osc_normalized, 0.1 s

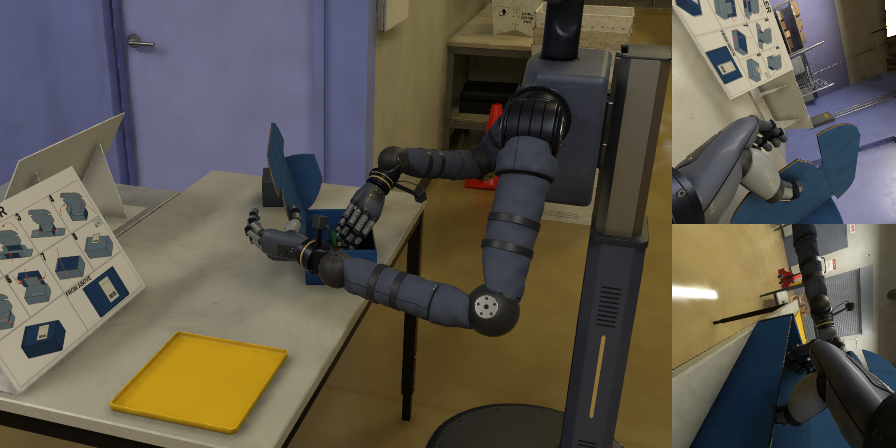R 463 49 818, 52 30 -80, -31 94 15, 60, tips 13 9 124, 21 84 125, 4 84 125, -13 86 122, -28 87 109. L 574 228 939, 45 -86 25, -89 -43 14, 62, tips 15 -8 124, 21 -85 125, 4 -85 125, -13 -86 122, -27 -87 109. Base. Camera -48 1661 1572, 30 -87 -39, -95 -32 1

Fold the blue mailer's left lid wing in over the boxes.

[0.000, 0.000, 0.000, 0.000, 0.000, 0.000, -0.32, 0.000, 0.000, 0.000, 0.000, 0.000, 0.000, 0.000, 0.000, 0.000, 0.000, 0.000, 0.000, 0.000, 0.000, 0.000, -0.069, -0.018, 0.014, 0.022, -0.075, 0.002, -0.24, 0.000, 0.000, 0.000, 0.000, 0.000, 0.000, 0.000, 0.000, 0.000, 0.000, 0.000, 0.000, 0.000, 0.000, 0.000, 0.000, 0.000, 0.000]
